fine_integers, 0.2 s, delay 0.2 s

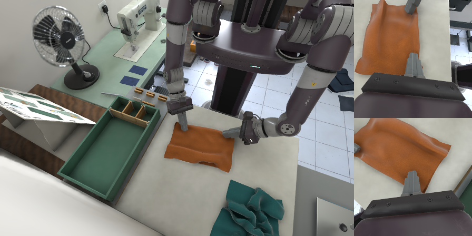R 477 -124 20, 49 39 -78, 73 -67 12, 0. L 442 47 20, 10 -74 -67, -99 -2 -12, 0. Base. Camera 814 15 657, -49 -25 -84, -39 92 -4
47675,-12447,2012,-25571,-11855,-9722,0,44154,4739,2042,17330,-17943,8984,0,0,0,0

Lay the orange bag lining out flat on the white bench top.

50916,-13018,1642,-24980,-12617,-9512,0,41118,1258,1778,18887,-16861,9522,0,-2,2,0
